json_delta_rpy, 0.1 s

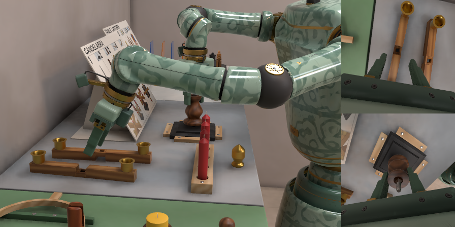R 486 -2 105, 0 1 -100, -86 -50 0, 41. L 769 272 79, 41 -14 -90, -33 -95 0, 52. Base. Camera 732 1191 432, -14 -95 -29, -99 14 1

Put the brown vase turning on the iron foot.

{"right": {"position": {"x": 0.0, "y": 0.0, "z": -1.9}, "grip": 0.28}}
